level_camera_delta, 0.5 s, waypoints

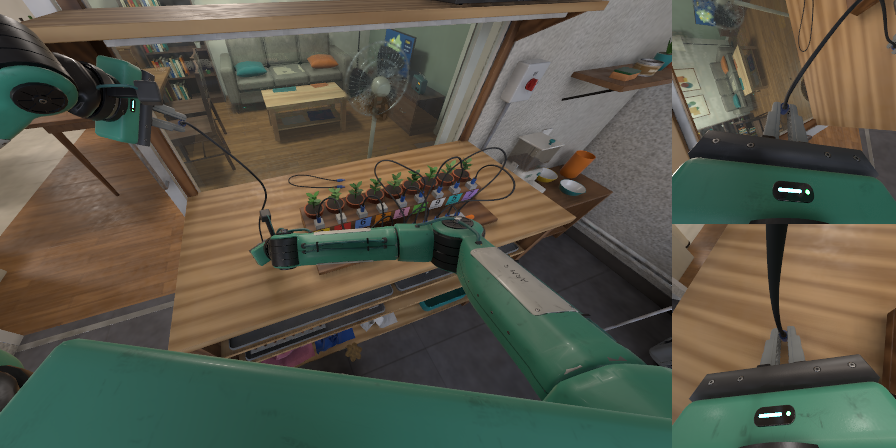R -224 571 410, -52 65 55, 73 1 69, 11. L -313 202 441, 13 63 77, -23 77 -59, 11. Base. Head 6 49. Camera 604, 0 76 65, 100 0 0

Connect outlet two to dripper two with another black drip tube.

R558326520498505499489 L502501501500499499489 B500500500 E500500
